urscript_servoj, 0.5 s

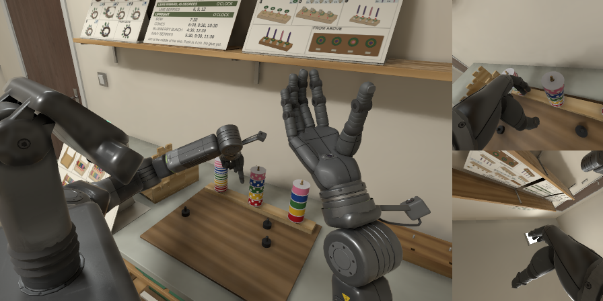R joints 53 14 -13 125 -95 21 -14, 367 -95 620, -7 7 99, 33 94 -5, 96, tips 15 -12 123, 21 106 124, 4 106 125, -13 107 122, -28 104 102. L joints 69 44 -47 95 31 -109 93, 572 344 194, 22 -10 -97, -44 -90 -1, 62, tips 15 -8 124, 24 -85 125, 7 -85 126, -10 -40 63, -22 -39 58. Torso joints 302. Base. Camera 39 -307 692, 53 73 -43, 82 -58 2
servoj([0.9224, 0.2387, -0.2183, 2.1824, -1.6542, 0.3675, -0.2364]) # right
rq_move(0) # right
set_thumb([0.015, -0.012, 0.123]) # right
set_index([0.021, 0.106, 0.124]) # right
set_middle([0.004, 0.106, 0.125]) # right
set_ring([-0.013, 0.107, 0.122]) # right
set_little([-0.028, 0.104, 0.102]) # right
servoj([1.1974, 0.7633, -0.8156, 1.6646, 0.5492, -1.9046, 1.6144]) # left
rq_move(90) # left
set_thumb([0.015, -0.008, 0.124]) # left
set_index([0.024, -0.085, 0.125]) # left
set_middle([0.007, -0.085, 0.126]) # left
set_ring([-0.010, -0.040, 0.063]) # left
set_little([-0.022, -0.039, 0.058]) # left
set_torso([0.302])
set_base([0.000, 0.000, 0.0000])

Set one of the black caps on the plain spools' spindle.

servoj([0.9272, 0.2386, -0.2181, 2.1827, -1.6622, 0.3689, -0.2261]) # right
servoj([1.2325, 0.5247, -1.0221, 1.5867, 0.5271, -2.0164, 1.7897]) # left
rq_move(89) # left
set_middle([0.006, -0.086, 0.126]) # left
set_ring([-0.010, -0.040, 0.065]) # left
set_little([-0.021, -0.039, 0.059]) # left
set_torso([0.301])
set_base([0.000, 0.000, -0.0001])
